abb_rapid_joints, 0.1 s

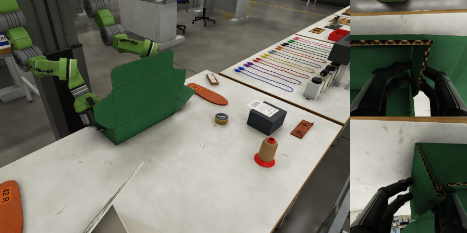R joints -7 -17 33 89 155 89 69, 541 -135 43, 50 8 -86, -6 100 6, 5, tips 19 3 143, 18 24 144, -18 22 145, -18 2 142. L joints -4 -10 48 62 33 -107 -55, 541 165 25, 21 0 -98, 5 100 1, 0, tips 19 15 148, 18 -1 139, -18 -9 142, -18 9 142. Torso joints 793. Base. Camera 1258 -470 663, -55 58 -60, 71 70 3
T_ROB_R: MoveAbsJ [-7.1,-16.5,32.7,88.9,154.9,88.8,68.6], vmax, fine, tool0;
T_ROB_R: g_MoveTo 5.0;
T_ROB_R: Set_thumb [18.5,3.3,143.0];
T_ROB_R: Set_index [18.4,24.3,144.5];
T_ROB_R: Set_middle [-18.4,22.4,144.5];
T_ROB_R: Set_ring [-18.4,2.1,142.4];
T_ROB_L: MoveAbsJ [-4.4,-10.2,48.1,62.0,33.1,-106.6,-54.7], vmax, fine, tool0;
T_ROB_L: g_MoveTo 0.0;
T_ROB_L: Set_thumb [18.5,14.7,148.4];
T_ROB_L: Set_index [18.4,-1.4,139.0];
T_ROB_L: Set_middle [-18.4,-8.7,142.5];
T_ROB_L: Set_ring [-18.4,8.9,141.6];
Set_torso [793.3];
Set_base [0.0,0.0,0.0];

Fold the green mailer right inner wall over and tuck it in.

T_ROB_R: MoveAbsJ [-5.7,-16.0,32.5,88.2,156.0,88.6,66.7], vmax, fine, tool0;
T_ROB_R: g_MoveTo 3.7;
T_ROB_R: Set_thumb [18.5,5.3,142.0];
T_ROB_R: Set_index [19.4,26.3,144.5];
T_ROB_R: Set_middle [-17.4,13.4,141.5];
T_ROB_R: Set_ring [-17.4,4.1,141.4];
T_ROB_L: MoveAbsJ [-4.3,-10.2,48.2,61.9,33.3,-106.8,-54.9], vmax, fine, tool0;
T_ROB_L: g_MoveTo 6.3;
T_ROB_L: Set_thumb [18.5,19.7,148.4];
T_ROB_L: Set_index [18.4,-4.4,139.0];
T_ROB_L: Set_middle [-18.4,-11.7,142.5];
T_ROB_L: Set_ring [-18.4,11.9,141.6];
Set_base [0.0,-0.1,0.0];
